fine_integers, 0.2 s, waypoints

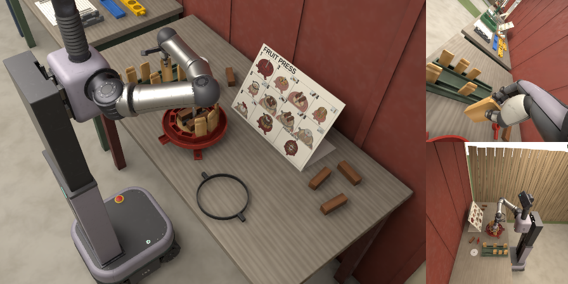R 364 39 250, 0 1 -100, 45 89 1, 11, tips 12 26 104, 20 49 106, 5 50 105, -8 36 47. Base. Camera -222 -1059 1245, 38 52 -77, 81 -59 0
36367,3905,24955,-7291,-30527,-94,1087,1203,2581,10417,1965,4881,10590,498,4973,10512,-824,3581,4722,0,0,0

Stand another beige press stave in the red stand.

39913,-1281,25509,-9677,-29902,67,0,1379,4266,9835,1781,3819,10204,464,4256,10196,-823,3589,4725,-4,-3,1
